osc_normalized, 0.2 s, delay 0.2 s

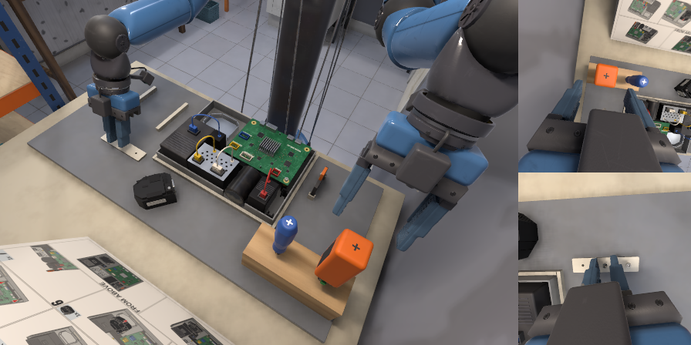R 587 -264 47, 34 -1 -94, -4 -100 0, 20. L 695 263 266, 40 -7 -91, -18 -98 0, 72. Camera 888 158 564, -55 -13 -82, -35 93 9

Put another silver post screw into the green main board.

[0.000, 0.000, 0.000, 0.000, 0.000, 0.000, 0.57, 0.000, 0.000, 0.000, 0.000, 0.000, 0.000, -0.54]
